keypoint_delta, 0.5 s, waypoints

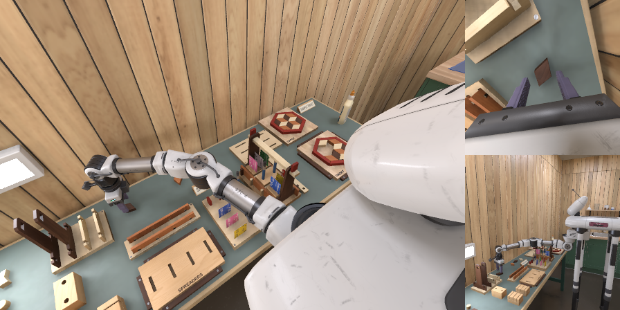R -462 762 480, 0 100 0, -33 0 95, 54. Base. Camera 809, -3 72 69, 100 4 0

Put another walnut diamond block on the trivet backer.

R499523500491500527508500474 B500500500
